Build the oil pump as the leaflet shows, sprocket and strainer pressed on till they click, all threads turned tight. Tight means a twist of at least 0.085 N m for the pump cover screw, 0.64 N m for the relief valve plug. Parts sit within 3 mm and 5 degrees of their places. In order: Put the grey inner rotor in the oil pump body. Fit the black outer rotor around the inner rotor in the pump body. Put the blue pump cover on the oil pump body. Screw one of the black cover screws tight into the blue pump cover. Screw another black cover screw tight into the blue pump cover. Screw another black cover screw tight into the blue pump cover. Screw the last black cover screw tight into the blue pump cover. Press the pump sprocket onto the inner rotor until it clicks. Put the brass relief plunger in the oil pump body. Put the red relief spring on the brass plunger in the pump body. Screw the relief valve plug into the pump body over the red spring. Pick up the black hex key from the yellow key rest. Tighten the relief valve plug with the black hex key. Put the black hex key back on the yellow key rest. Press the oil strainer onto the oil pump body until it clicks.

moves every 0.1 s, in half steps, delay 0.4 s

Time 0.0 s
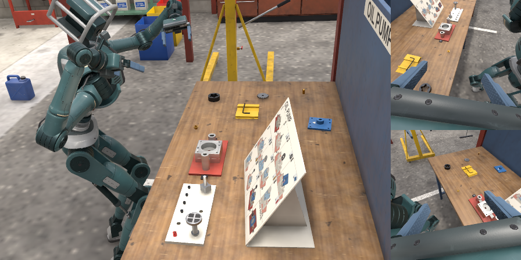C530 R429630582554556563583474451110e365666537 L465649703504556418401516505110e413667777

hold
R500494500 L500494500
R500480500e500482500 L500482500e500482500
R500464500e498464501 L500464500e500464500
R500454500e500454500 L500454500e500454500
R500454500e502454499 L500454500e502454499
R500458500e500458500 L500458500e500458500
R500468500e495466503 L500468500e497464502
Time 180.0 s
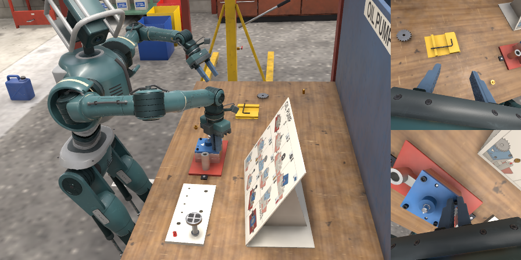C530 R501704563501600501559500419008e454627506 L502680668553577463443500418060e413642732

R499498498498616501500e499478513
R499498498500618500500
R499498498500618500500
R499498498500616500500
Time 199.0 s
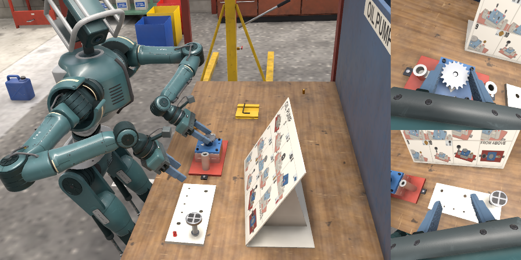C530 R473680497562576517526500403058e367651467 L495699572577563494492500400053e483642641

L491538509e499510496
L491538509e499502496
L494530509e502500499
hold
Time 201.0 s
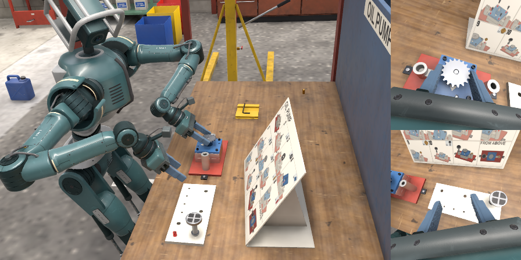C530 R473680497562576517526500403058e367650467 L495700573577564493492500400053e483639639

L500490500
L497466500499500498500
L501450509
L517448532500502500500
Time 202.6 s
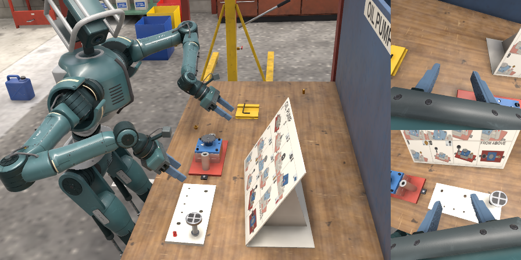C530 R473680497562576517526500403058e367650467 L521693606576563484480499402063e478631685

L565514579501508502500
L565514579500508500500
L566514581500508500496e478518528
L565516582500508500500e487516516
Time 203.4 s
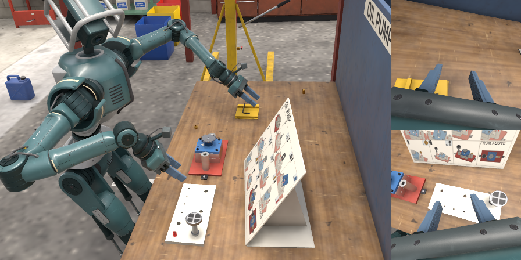C530 R473680497563576517526500403058e367650467 L550699642573564475468500405055e464635707

L550506558502506499500e504544499
Re500494500 L542510553500506500500e503554498
L533510543500506500500
L524504527
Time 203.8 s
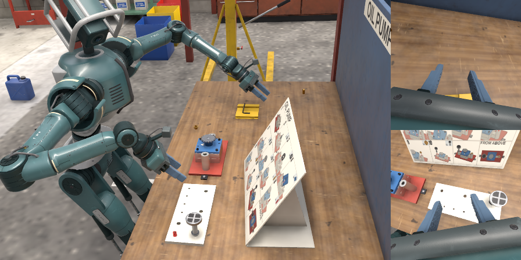C530 R473680497562576517526500403058e367651467 L563703658571564470462499408051e464637707

L511502512
hold
L500500500
hold
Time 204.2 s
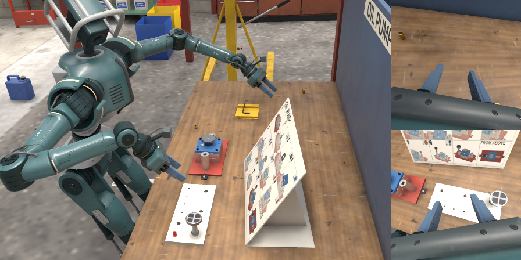C530 R473680497562576517526500403058e367650467 L572704669570564468458499409051e465647706

B501501500
B505505500
B512512500
B519519500
B525525500
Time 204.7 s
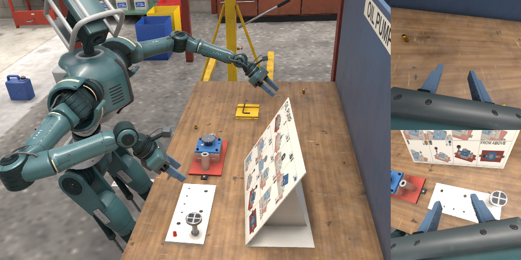C530 R473680497562576517526500403058e367650467 L574704671570564467458500409051e465648706

B529529500
B532532500
B533533500
B532532499
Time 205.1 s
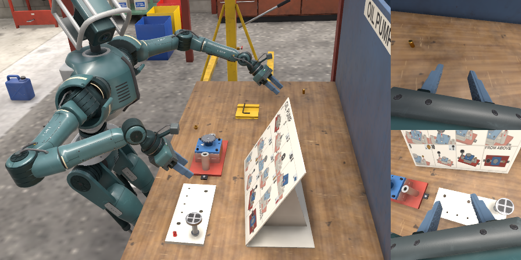C530 R480680502563576517526500403058e372650471 L581704676570564467458500409051e471648710

B529529499
B525526500
B520520500
B514514500
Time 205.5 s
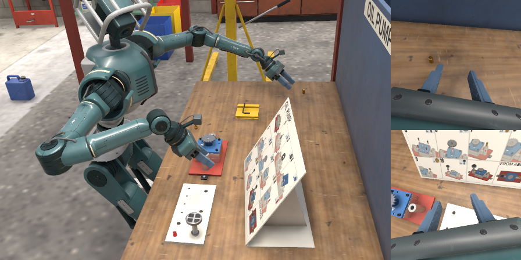C530 R496680514562576517526500403058e388650482 L597705687570564467458500409051e487648721

B506507500
hold
hold
hold
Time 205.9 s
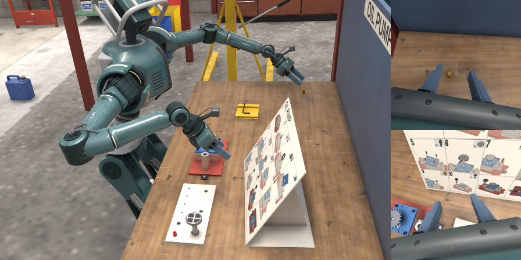C530 R508680522562576516526500403058e401650492 L610705696570564467458500409051e500648730

hold
hold
hold
hold
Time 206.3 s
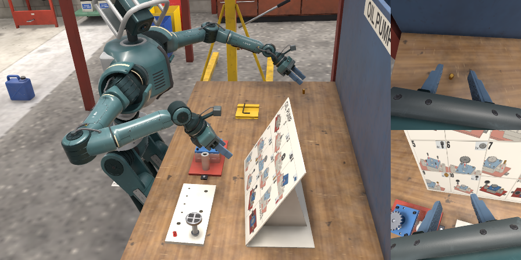C530 R509680523563576516526500403058e403650493 L610704696570564467458500409051e502648731

L500500500500500500496
L502496499
L503494500500500500490
L504498499501502502500
L504504499
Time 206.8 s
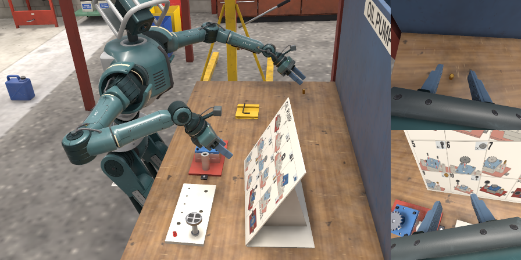C530 R509680523562576516526500403058e403650493 L610704696570564467458500409051e502648731

L504514499
L502520499
L500514500
hold
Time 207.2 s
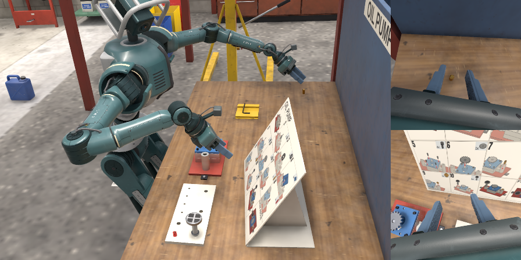C530 R509680523562576516526500403058e403650493 L611704696569564467457500410040e503648731

hold
L504512499500500500495
L509524499500500500492
L510530498
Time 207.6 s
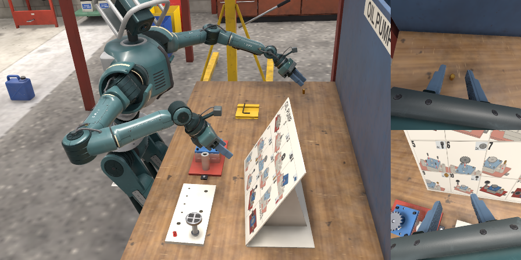C530 R509680523562576516526500403058e403650493 L611707696569564467457500410040e503650730

L509530499
L504528499
L500522500
L498512501
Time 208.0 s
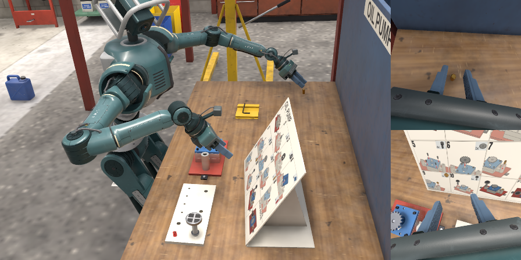C530 R509680523562576516526500403058e403650493 L612710696569564467457500410032e504652728

hold
hold
L500500500500500500468
hold
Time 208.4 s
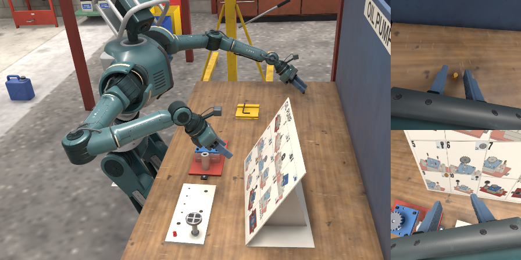C530 R509680523562576516526500403058e403650493 L613716696569564467457500410032e505656726

hold
hold
hold
hold
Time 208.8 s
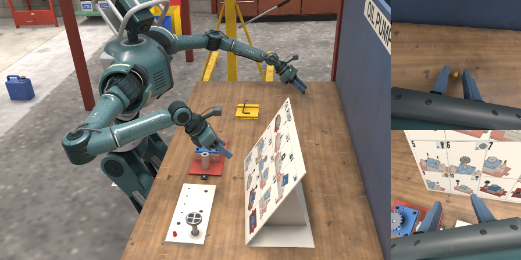C530 R509680523562576516526500403058e403650493 L613716696569564467457500410023e505656726

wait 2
L493484490500502500500
L482468478500504500500
L462468456500510500500
L441476434500514500500
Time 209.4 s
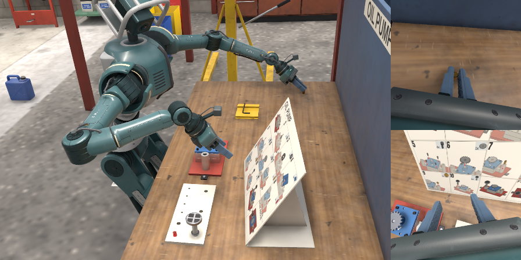C530 R509680523562576516526500403058e403650493 L613716696569564467457500410010e505656726

L432480423500516500500
L427482417500518500500
Re500500500 L427484417500518500500e491466511
L426484415500520500500e493472507
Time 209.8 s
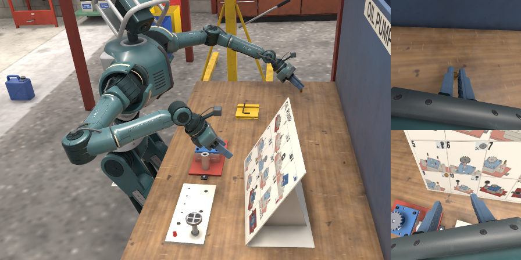C530 R509680523562576516526500403058e403650493 L607710689567564464452500412010e503651730

L427484417498520501500e495484506
L426486415500518503500e498490501
L426484415500518500500
L426484415500518500500
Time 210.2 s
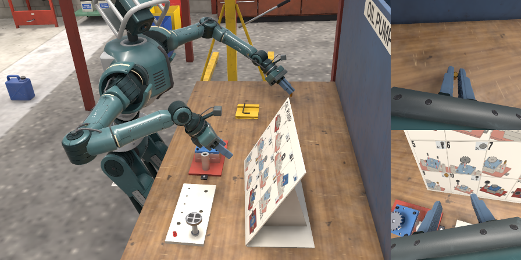C530 R509680523562576516526500403058e403650493 L591706671562564455441501419010e500642734

L428484418500518500500
L426486415500520500500
L427486417500518500500e518502480
L426484415500518500500e523496474
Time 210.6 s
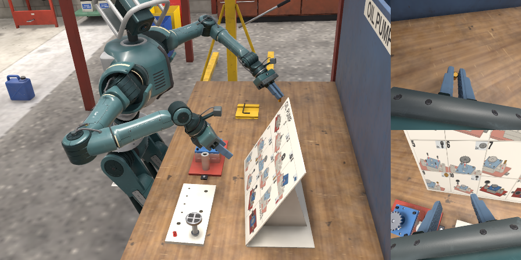C530 R509680523562576517526500403058e403650493 L575703652555564447430501428010e499640735

L427482417500518500500
L425484418498518501500
L425486418498520501500
L427484417500520500500e533498453
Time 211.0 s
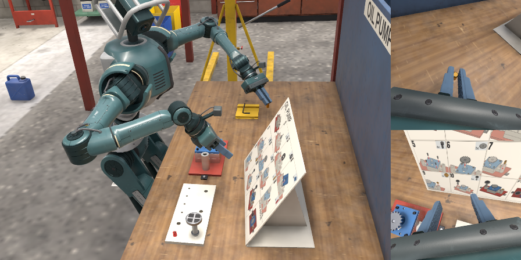C530 R509680523562576516526500403058e403650493 L558700634547564440421501439010e502642732

L428484418500518500500e535496446
L425484418500518500500e535500441
L427484420500518500500e533502435
L425484418500518500500e532498427
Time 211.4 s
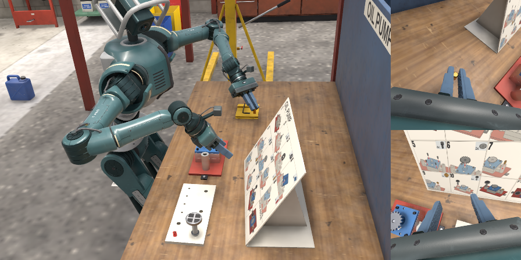C530 R509680523562576516526500403058e403650493 L542696615538564433413500451010e507643725

L425484418500518500500e529496419
L425484418500520500500e524498415
L428484421498518501500e518498414
L427484420498518501500e514492412
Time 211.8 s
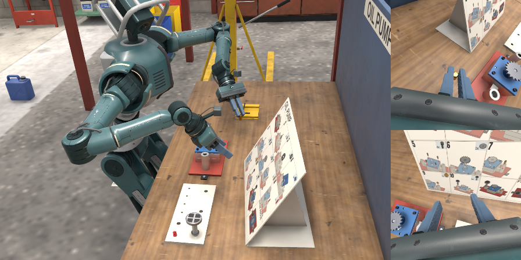C530 R509680523562576516526500403058e403650493 L526692597529564429407501463010e515642711

L427484420500518500500
L427486420500518500500
L431496426500518500500
L440508435500516500500e493508424
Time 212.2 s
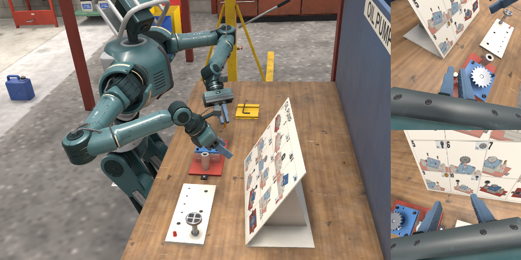C530 R509680523562576516526500403058e403650493 L509689579518564426403500476010e520642693

L464522462e495512455
L486532488
L500522500
hold
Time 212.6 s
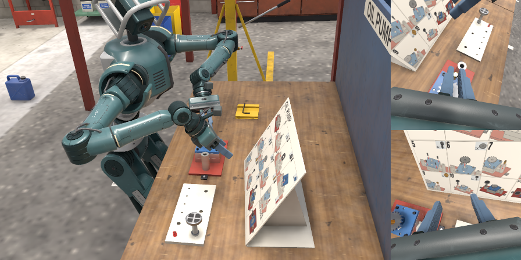C530 R509680523562576516526500403058e403650493 L493687562508565424401500490010e521641673

hold
L500500500
L500500497
L501502487
